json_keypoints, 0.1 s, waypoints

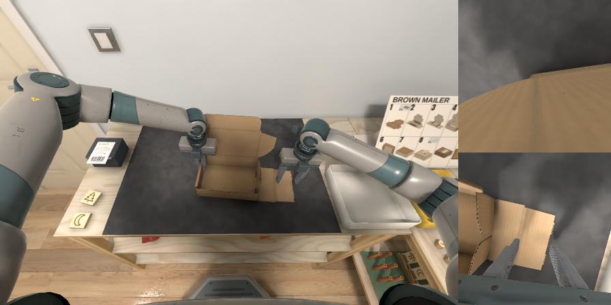R 518 -239 48, 0 7 -100, -4 -100 -7, 64. L 594 100 30, 1 1 -100, -11 -99 -1, 9. Base. Head -1 52. Camera 126 -3 721, 62 -1 -78, -2 -100 0
{"right": {"points": [517.4, -246.8, 167.3, 519.6, -196.8, 50.5, 516.3, -280.2, 44.7]}, "left": {"points": [593.4, 99.4, 149.7, 592.7, 85.7, 29.6, 595.9, 114.4, 29.8]}, "base": [0.0, 0.0, 0.000], "head": [-0.020, 0.902]}

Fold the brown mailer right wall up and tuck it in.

{"right": {"points": [518.1, -254.2, 155.1, 522.0, -203.6, 38.6, 515.8, -286.8, 32.3]}, "left": {"points": [593.1, 101.4, 132.2, 592.4, 91.4, 12.2, 594.5, 111.3, 12.2]}}
